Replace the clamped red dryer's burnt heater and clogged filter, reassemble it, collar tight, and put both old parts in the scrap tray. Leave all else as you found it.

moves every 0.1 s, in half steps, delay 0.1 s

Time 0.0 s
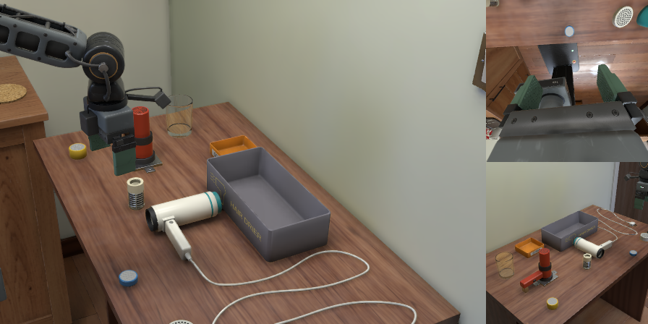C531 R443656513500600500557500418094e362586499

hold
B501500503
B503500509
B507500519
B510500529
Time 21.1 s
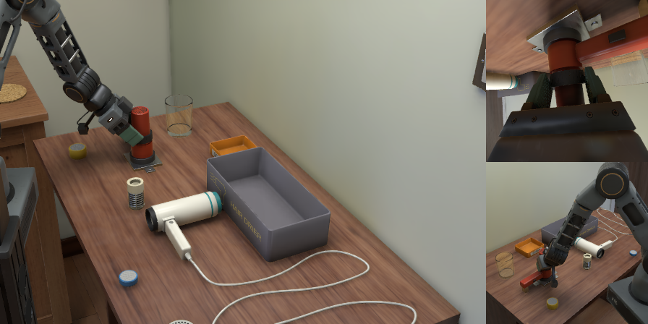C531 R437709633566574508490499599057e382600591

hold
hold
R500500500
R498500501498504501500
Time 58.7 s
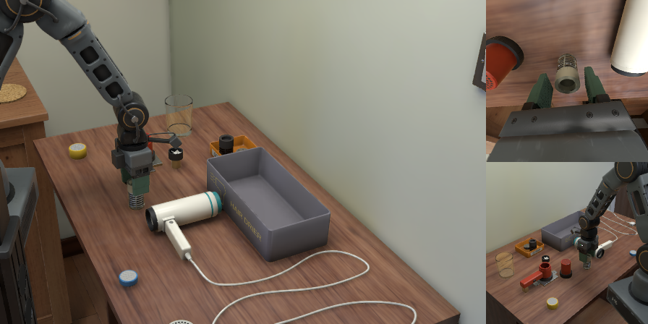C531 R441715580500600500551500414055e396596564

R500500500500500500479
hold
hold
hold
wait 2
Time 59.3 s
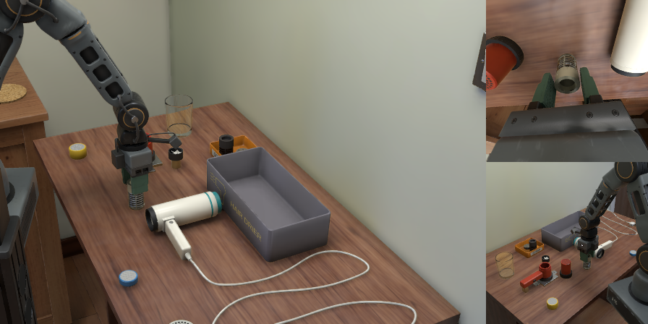C531 R441715580500600500551500414038e396596564

hold
R500498500500500500496
hold
R500500500
hold
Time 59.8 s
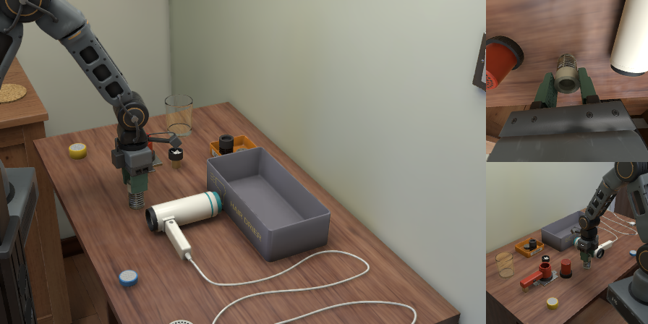C531 R441715580500600500551500414038e396595564

R500492500
R500478500
R499454504
R501428508500498500500
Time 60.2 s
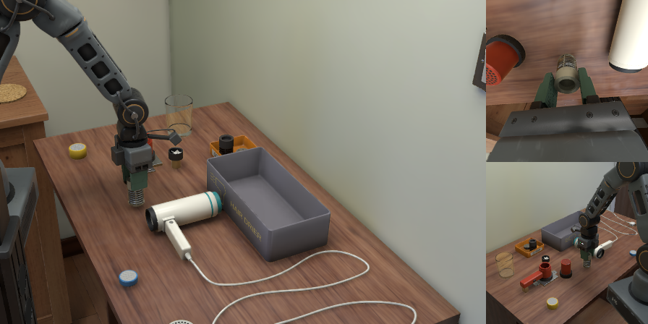C531 R441711580500600500551500414038e394595564

R500414523500492500500
R498416548500484500500
R495434574500476500500
R494458594501468502500
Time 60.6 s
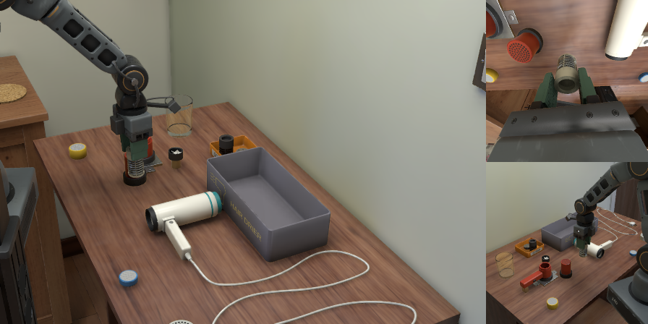C531 R441694588501600500558499419038e383590562

R495474604501464502500
R495482610500464500500
R495484610500464500500
R493486611503464501500
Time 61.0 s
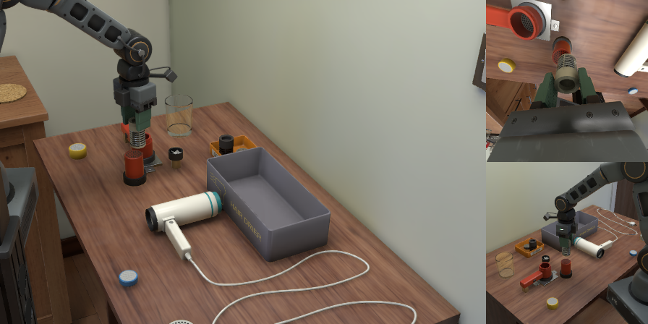C531 R440688610500600499577499436038e383591568

R494500602503466501500
R496524589502470499500
R498540565500478500500
R499542532
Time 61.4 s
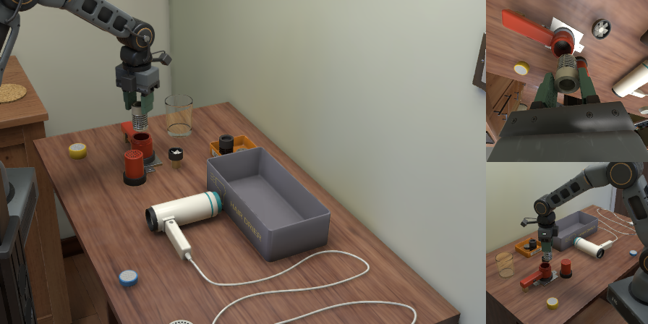C531 R439689631500600500590500456038e387595578

R501530508502498499500
R499514498
hold
R500500500
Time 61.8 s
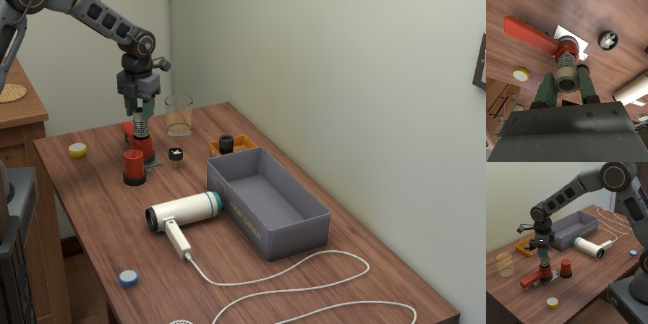C531 R439694633500600500591500459038e390598583

hold
R500504500
R500510500
R500518500
R500524500
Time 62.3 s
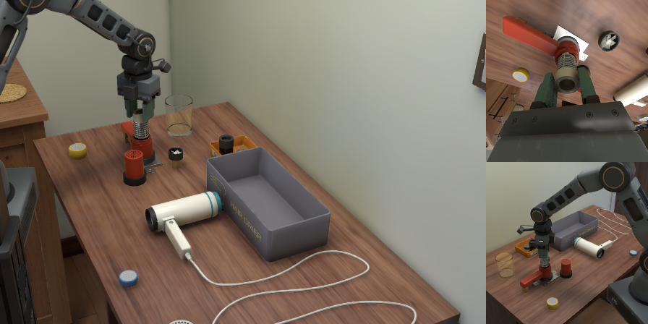C531 R439696633500600500591500458038e390598583

R500532500
R500544500
R500550500
R500544500
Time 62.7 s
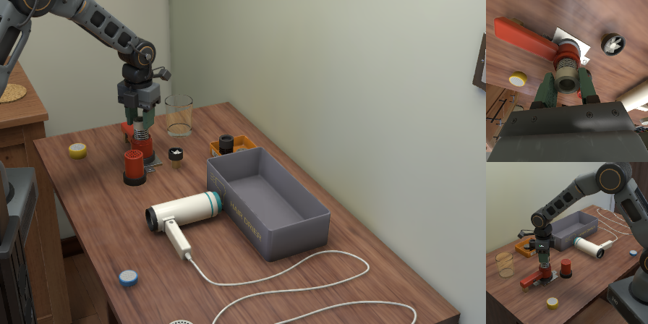C531 R439702633500600500591500458038e392600585

R500536500
R500530500
R500522500
hold
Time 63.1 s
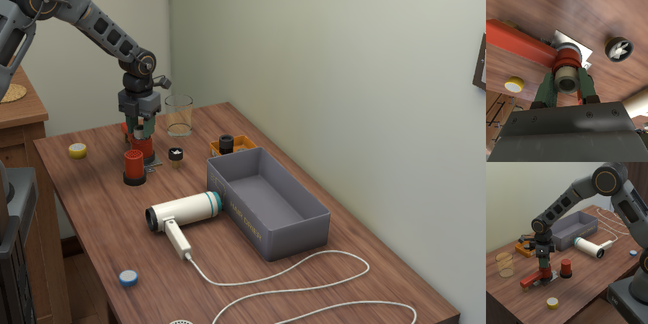C531 R439708633500600500591500459038e394603587

R500510500
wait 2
R500508500500508500500
R500506500500518500500
R500506500500526500500
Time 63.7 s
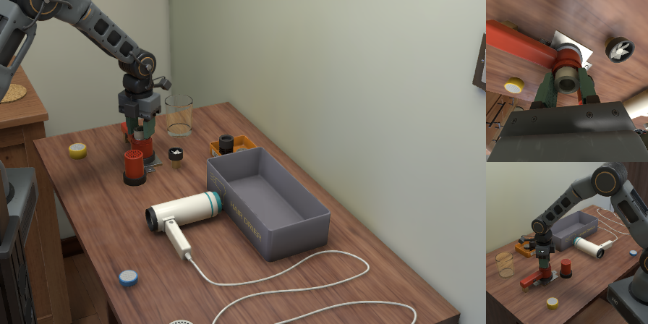C531 R439708633500600500590500457038e394603587

R500506500500528500500
R500506500500524500500
R500506500500518500500
hold
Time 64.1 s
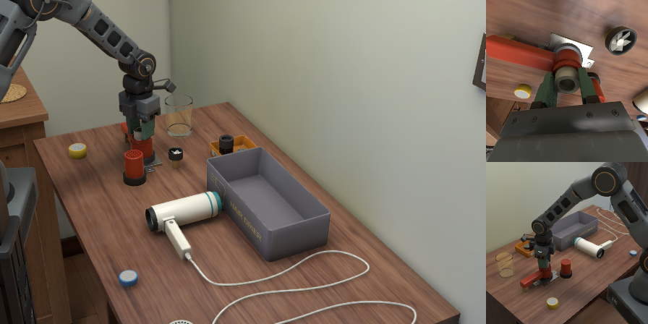C531 R439708633500600500581500442038e394603587

R500504500500504500500
hold
hold
R500506500498494501500
R500508500498486501500
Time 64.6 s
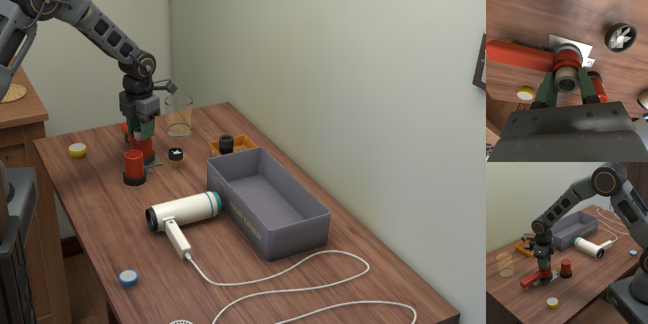C531 R439708633500600500579500439038e394603587

R500510500500478500500
R500510500500474500500
R500510500500476500500
R500510500500482500500
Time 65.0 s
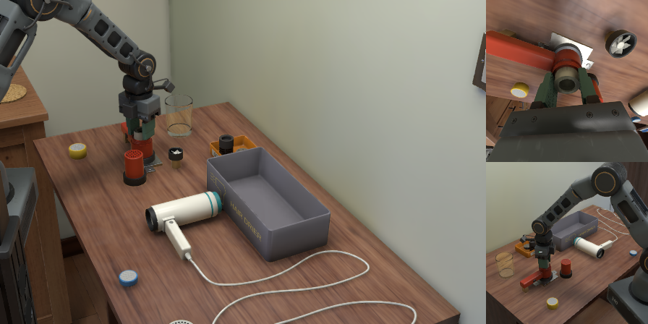C531 R439709633500600500586500449038e394603588

R500510500500488500500
hold
hold
R501506502
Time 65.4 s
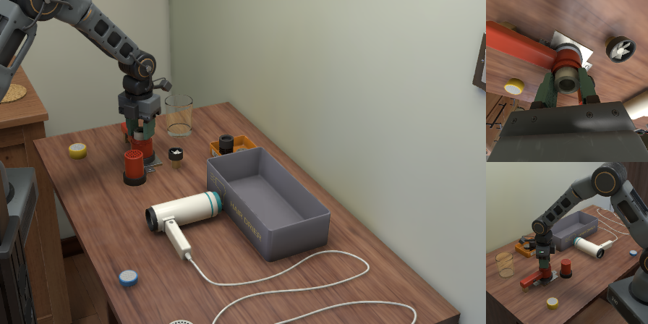C531 R439709633500600501590500457038e394603587

R501502502498498501518
hold
R500502500500500500500
hold
hold
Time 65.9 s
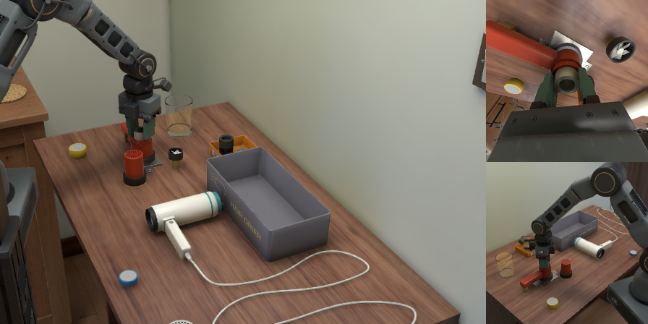C531 R439709633500600500590500457038e394603588

hold
hold
hold
R500498500
R500490500
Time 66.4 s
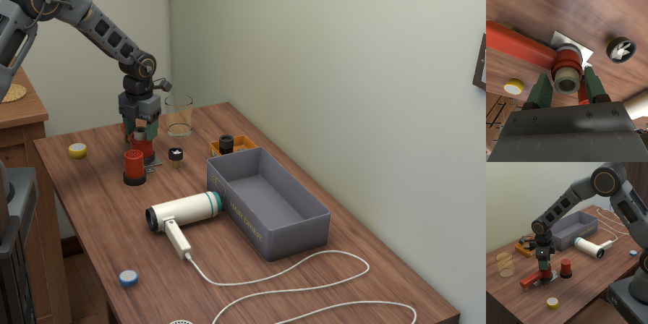C531 R439709633500600500590500457056e394603588

R502480499
R518464496500498500500
R537458491500494500500
R563474481500492500500
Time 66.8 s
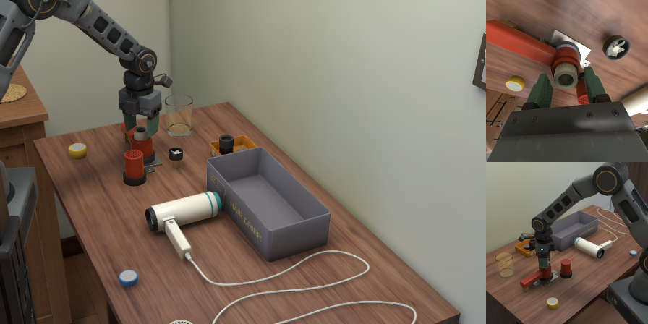C531 R440704633500600500591500458056e394602586

R583496476500490500500
R585520476500488500500
R571536479500490500500
R542542487
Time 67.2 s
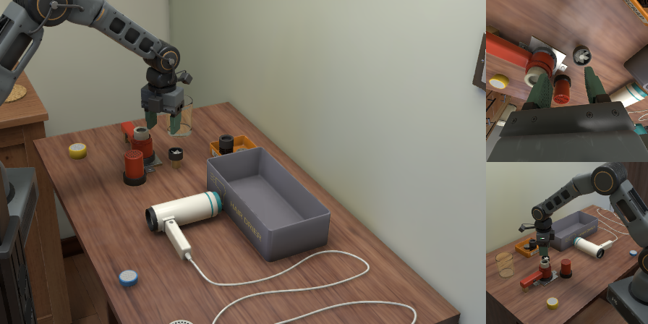C531 R456702628500600500593500465056e401606585

R515538495
R502524499
hold
hold
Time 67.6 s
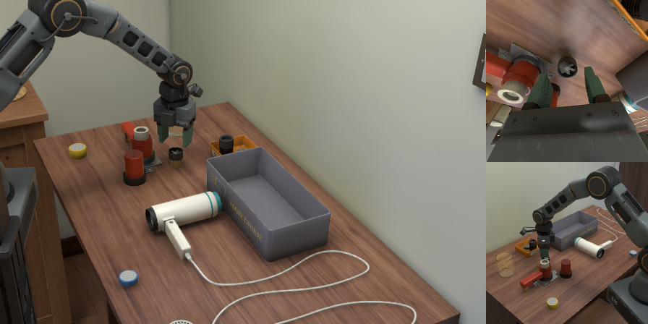C531 R461710626500600500594500467056e406611586

R498500501
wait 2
R500512500
R500524500
R498534501
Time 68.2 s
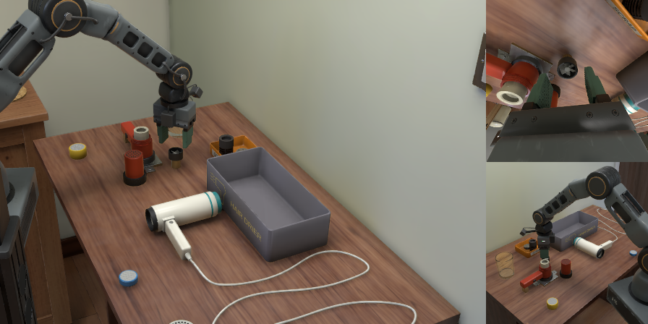C531 R461711626500600500594500466056e407611586

R497536499
R499532498
R500524500
R500514500
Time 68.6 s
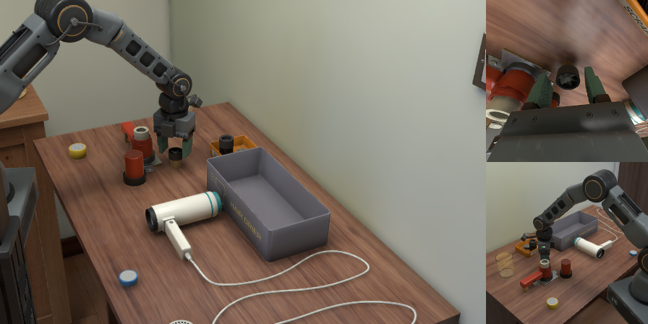C531 R461718626500600500594500466056e409615588

hold
hold
R500500500500498500479
hold
